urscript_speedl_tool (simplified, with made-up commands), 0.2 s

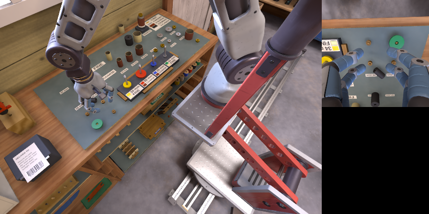R -233 509 311, 0 100 0, -67 0 -74, 43, tips 18 -30 147, 18 30 146, -18 29 147, -18 -28 146. Base. Camera 1444, 1 87 49, 100 -1 0

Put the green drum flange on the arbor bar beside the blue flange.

speedl(in_tool([0.034, 0.180, 0.060, 0.00, 0.00, 0.00]), a=5)
rq_move(168)
set_thumb([0.000, 0.000, 0.000])
set_index([0.000, 0.000, 0.000])
set_middle([0.000, 0.000, 0.000])
set_ring([0.000, 0.000, 0.000])
set_base([0.000, 0.000, 0.00])
